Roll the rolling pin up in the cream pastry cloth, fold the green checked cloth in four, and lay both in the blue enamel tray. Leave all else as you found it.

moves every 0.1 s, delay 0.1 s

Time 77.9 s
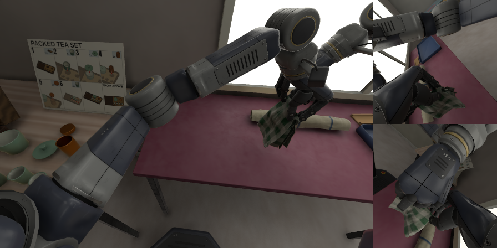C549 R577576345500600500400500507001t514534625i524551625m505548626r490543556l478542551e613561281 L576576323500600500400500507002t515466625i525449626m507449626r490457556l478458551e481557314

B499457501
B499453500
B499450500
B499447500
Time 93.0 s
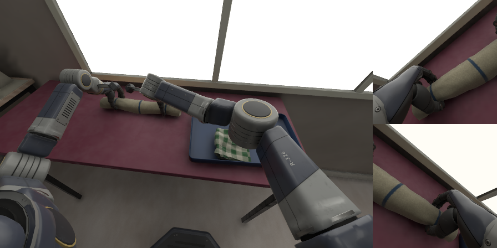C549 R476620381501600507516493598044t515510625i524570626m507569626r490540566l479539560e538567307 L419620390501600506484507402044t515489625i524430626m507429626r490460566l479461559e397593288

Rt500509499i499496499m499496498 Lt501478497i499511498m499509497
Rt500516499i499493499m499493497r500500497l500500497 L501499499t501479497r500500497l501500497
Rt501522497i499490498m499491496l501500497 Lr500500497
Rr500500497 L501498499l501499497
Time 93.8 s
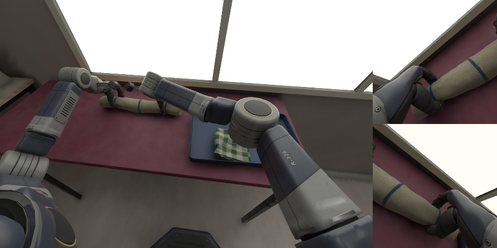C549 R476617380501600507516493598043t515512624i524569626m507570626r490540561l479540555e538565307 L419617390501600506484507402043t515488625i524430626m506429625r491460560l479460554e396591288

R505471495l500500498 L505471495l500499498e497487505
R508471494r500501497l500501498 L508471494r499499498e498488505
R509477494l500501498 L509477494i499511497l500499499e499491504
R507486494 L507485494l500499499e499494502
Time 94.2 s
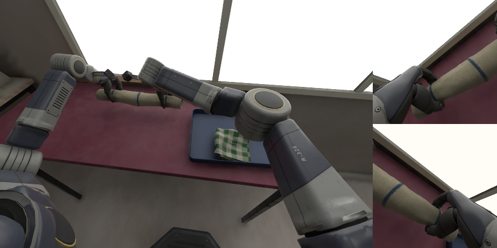C549 R479605379501600507516493598043t515512624i524569626m507570626r490541557l478541552e542560308 L422605388501600507484507402043t515488625i524430626m506429625r490459557l478459552e395586290

R504493496r500501499l500501499 L504493496r500499499
Rl500501499 Lr500498499
R501499498r500501499 L501498499
Rr499501499
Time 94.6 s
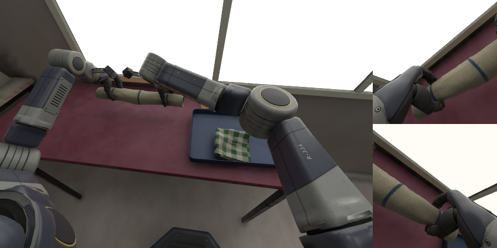C549 R479604378501600507516493598043t515512624i524569626m507570626r490542556l478542551e544559308 L422604387501600506484507402043t515488625i524430626m507429625r490458556l478458551e394585290

hold
hold
R508499497500499500500 L508498497
R518499495r500501500 L518499495500499500500
R531498493 L531499491
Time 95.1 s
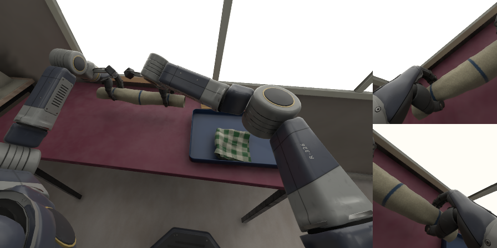C549 R483604377501600507516493599043t516512624i524570626m507570626r490542556l478542551e549559309 L426604386502600506484507401043t515488625i524430626m507429625r490457556l478458551e395586290

R542498490500499500500 L542498488
R548499489e550501497 L548498487500499500500e509502509
R550499488500499500500e550500493 L550499486e511499512
R550499488e549501489 L550499486500499500500e513499514
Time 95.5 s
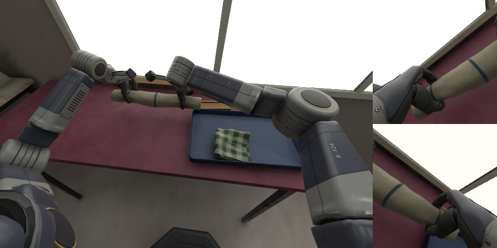C549 R503604373501600507515493599043t516512624i524569626m507570626r490543556l478542551e570560308 L445604381501600507486507401043t515488625i524430626m507429625r490457556l478458551e398587294

R550499488500499500500e547502486 L550499486e517499517
R550499488499498500500e545503482 L550498486500499500500e520498519
R551499489e543503479 L551499486e522497520
R551499489500499500500e541503476 L551499487500499500500e525496521
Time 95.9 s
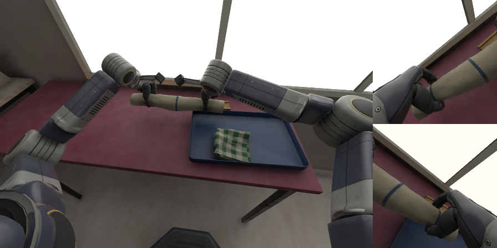C549 R525604368501600507513493599043t516512624i524569626m507570626r490543556l478542551e591561300 L468604376501600507487507401043t515488625i524430626m507429625r490457556l478458551e406586302

R550499488e539504474 L550499487e528495521
R550499488500499499500e536504471 L550498486e530495520
R550499488e534504469 L550498486500499500500e532494519
R549499488500499500500e531504467 L550499486e536494518
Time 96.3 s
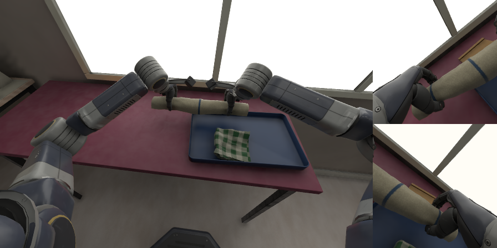C549 R548604364501600507512493599043t516512624i524569626m507570626r490543556l478542551e608563287 L490604370501600507489507401043t515488625i524430626m507429625r490457556l478458551e419584311

R549499488e529504465 L549500486500499500500e538494516
R550499489500499500500e525505465 L549499486e540494514
R549500489499498500500e522505465 L549499487500499500500e541493512
R547502489e518506467 L547501488e541494509
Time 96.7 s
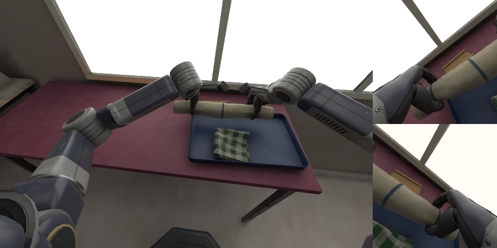C549 R570605359501600507510493599043t516512624i524570626m507570626r490543556l478542551e619565271 L512604365500600507490507401043t515488625i524430626m507429625r490457556l478458551e436581317

R542504490e514507471 L542505489e537496505
R531511493e508510479 L531512492
R520518496e505512485 L520518495
R509521498e501514493 L509521497
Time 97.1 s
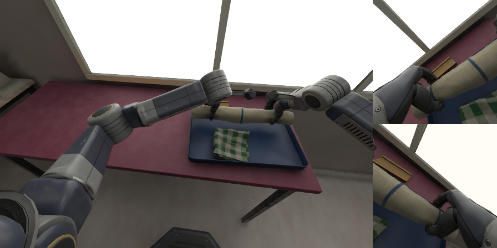C549 R584610357500600507509493599043t516512624i524569626m507570626r490543556l478542551e624569260 L527610362500600507491507401043t515488625i524430626m507429625r490457556l478458551e449581319

R502521499e500513496 L502521498
R499517499e499509499 L500517499
R499512499e499507500 L499513499
R499507499e499504501 L499507499
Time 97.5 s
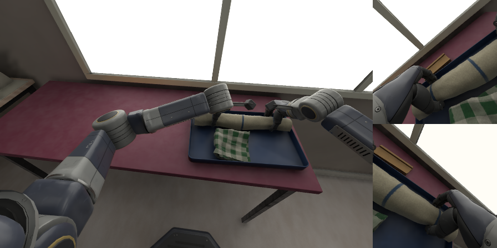C549 R586619356500600506509494599043t515512624i524569626m507570626r490543556l478542551e624573259 L528619361500600506491506401043t515488625i524430626m507429625r490457556l478458551e449585317

R499503499 L499503499
R499500499
L499499499
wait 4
R497498499 L497499499
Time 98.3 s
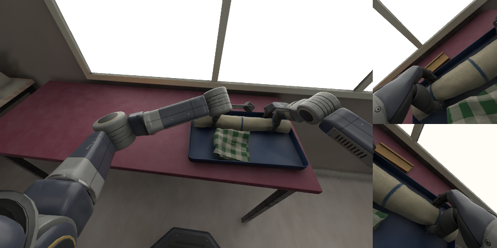C549 R586619356501600507509493599043t515512624i524569626m507570626r490543556l478542551e623574259 L528619362500600507491507401043t515488625i524430626m507429625r490457556l478458551e449586317

hold
hold
hold
R499499499t501519498i499492498m499491497 L499499499500499500500t501480497i499509498m499508497
Rt500512499i499500499m499500499r500498504l500500502 Lt500488499i499501499m500500499r500501502l500501501
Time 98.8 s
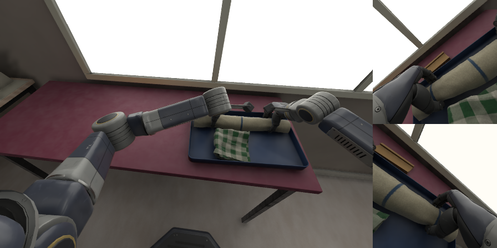C549 R585619356501600507509493599043t515512624i524570626m507570626r490543556l478542551e623574259 L527619361500600506491506401043t515488625i524430626m506429625r490457556l478458551e448586317

Rt500503500i500509500m500509500r501496506l501497505 Lt500497500i500491500m500492500r500502507l501502506
Rt499500500i500512500m500512500r500498505l501496506 Lt500501500i500489500m500489500r500502509l501502505
Rt500498500i500511500m500511499l501498506 Li500490500m500490500
Ri500506500m500505499r500500502 Lm500495500r500500504l500500502
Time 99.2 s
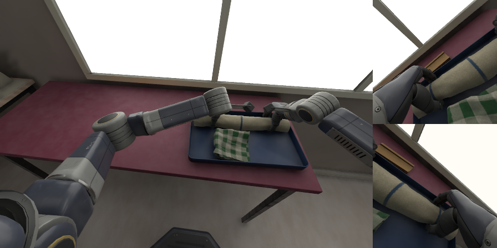C549 R585619356501600507509493599051t515513624i524579626m506579626r490540562l479539556e623574259 L527619362500600507491507401051t515487625i524421626m506420625r490460564l479461556e448586317

Ri500501500r500499503l500501503 Li500498500m500499500
Rm500499500r500500502 L499500500l500500502
R499497500r500500502 L499498500i500501500l500500502
R499493500 L499494499
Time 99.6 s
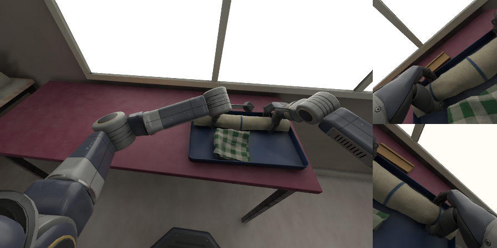C549 R585619356501600506509494599056t515512624i524582626m506582625r490540564l478539560e623574259 L527619362500600506491506401056t515489625i524417626m506418625r490460566l478461558e448586317

R499487499r500500502 L499487499
R499481499 L499480499
R500475499 L498474499
R502469499e502483501 L496470499
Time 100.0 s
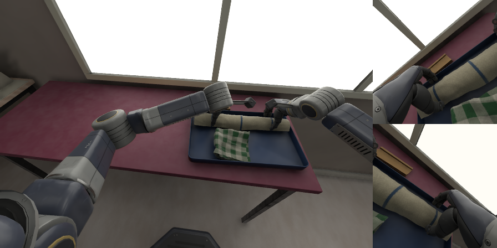C549 R585613356501600507509493599055t515512624i524582626m506582625r490540566l478539560e624570260 L527613362500600507491507401056t515489625i524418626m506418625r490460566l478461559e449582318

R506465498e502480499 L492466500e497482505
R511461498e502480497 L487461500e493479505
R512465498e502484497 L486464500
R510474498e501489499 L489474500
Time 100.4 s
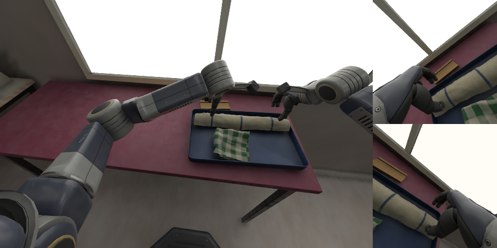C549 R589597356501600507509493599055t515512624i524582626m506582625r490540566l478539560e625562259 L523597362501600507491507401056t515489625i524418626m506418625r490460566l478461559e447574320

R505485499e501495499 L493486500
R501494499e500497499 L497494500
R499498499
R499499499
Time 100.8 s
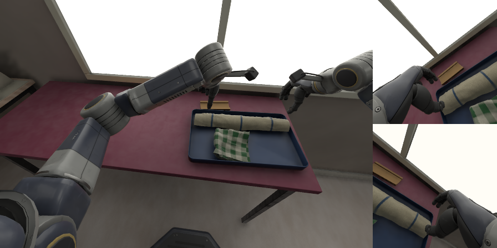C549 R591592356501600507509493599055t515512624i524582626m506582625r490540566l478539560e625559258 L521592362500600506491506401056t515489625i524418626m506418625r490460566l478461559e447572321

hold
hold
hold
hold
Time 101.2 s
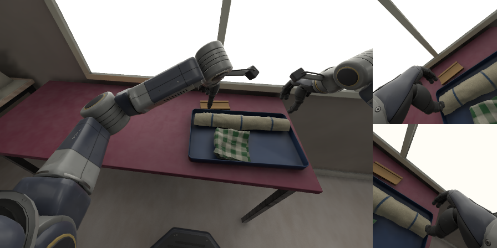C549 R591592356501600506509493599055t515512624i524582626m506582625r490540566l478539560e625559258 L521592362500600506491507401056t515489625i524418626m506418625r490460566l478461559e447572321

hold
hold
hold
hold
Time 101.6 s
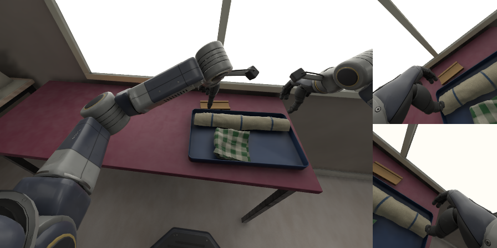C549 R591592356501600506509494599055t515512624i524582626m506582625r490540566l478539560e625559258 L521592362500600506491507401056t515489625i524418626m506418625r490460566l478461559e447572320

done
